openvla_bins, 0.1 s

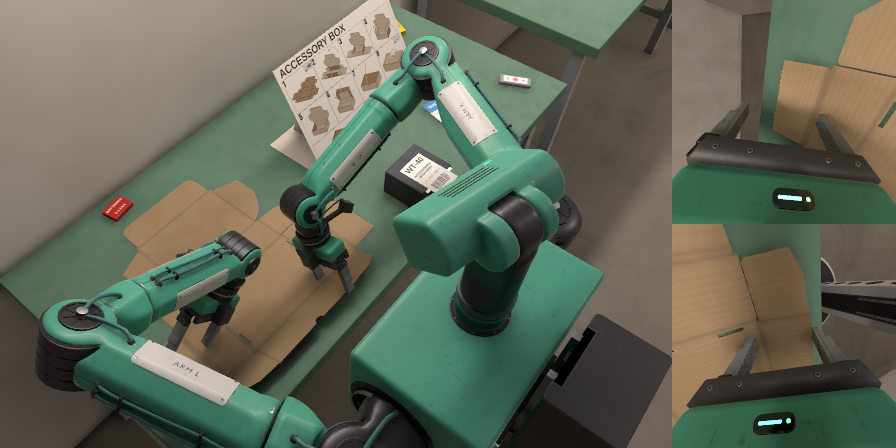R -5 121 1328, 29 74 60, 72 25 -65, 81. L -284 234 1196, -47 85 23, 44 0 90, 100. Base. Camera 2017, 0 -60 -80

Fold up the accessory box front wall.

127 125 127 120 136 122 176 119 117 133 138 135 123 223 128 128 128
